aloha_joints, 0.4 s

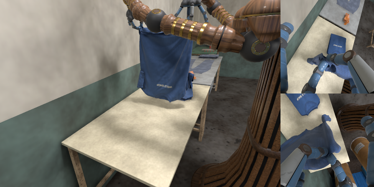R joints 62 114 -47 119 134 -110 -35, 429 -224 1494, 0 0 -100, -33 94 0, 0, tips 0 -10 175, 116 0 177, 1 9 173, -116 0 177. L joints -2 102 -60 43 105 -87 120, 810 -224 1494, 0 -67 -74, -35 -70 63, 0, tips 0 11 175, 116 0 176, 0 -9 173, -115 0 177. Torso joints 423. Base. Camera 219 1002 1492, 42 -82 -39, -90 -43 -6
[-0.029, 1.788, -1.056, 0.743, 1.833, -1.523, 2.102, 0.00, 0.000, 0.011, 0.175, 0.116, 0.000, 0.176, 0.000, -0.009, 0.173, -0.115, 0.000, 0.177, 1.080, 1.985, -0.819, 2.076, 2.341, -1.928, -0.604, 0.00, 0.000, -0.010, 0.175, 0.116, 0.000, 0.177, 0.001, 0.009, 0.173, -0.116, 0.000, 0.177, 0.423, 0.000, 0.000, 0.000]

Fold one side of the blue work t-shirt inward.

[-0.028, 1.788, -1.056, 0.744, 1.833, -1.522, 2.102, 0.00, 0.000, -0.007, 0.163, 0.116, 0.000, 0.176, 0.000, 0.015, 0.155, -0.116, 0.000, 0.177, 1.079, 1.985, -0.819, 2.076, 2.341, -1.928, -0.603, 0.00, 0.000, 0.007, 0.163, 0.116, 0.000, 0.176, 0.000, -0.015, 0.155, -0.115, 0.000, 0.177, 0.423, 0.000, 0.000, 0.000]
